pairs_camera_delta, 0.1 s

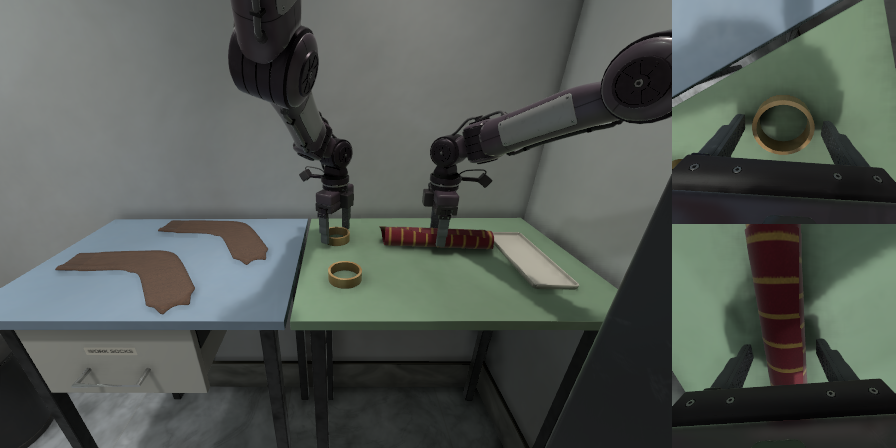R 257 24 764, 1 91 42, -11 41 -90, 76. L 0 20 803, 1 91 42, 54 -36 76, 92. Base. Camera 379, -1 -91 -42

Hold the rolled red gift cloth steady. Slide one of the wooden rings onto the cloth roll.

R: position x=+0 y=+10 z=+4 grip=-35 | L: position x=+0 y=+7 z=+3 rotation rx=+0.0 ry=+0.0 rz=-0.1 grip=-25 | base forward=+0 left=+0 turn_left=+0.0
